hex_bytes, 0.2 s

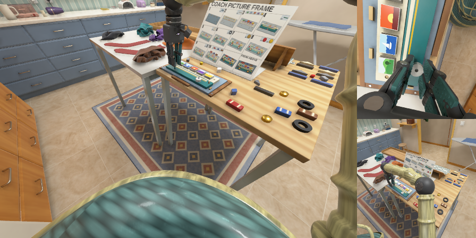R -19 250 620, 0 100 0, -80 0 -60, 21. Base. Camera 1135, 0 74 67, 100 0 0

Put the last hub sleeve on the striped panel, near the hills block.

7FC801827800800800FFF800800800
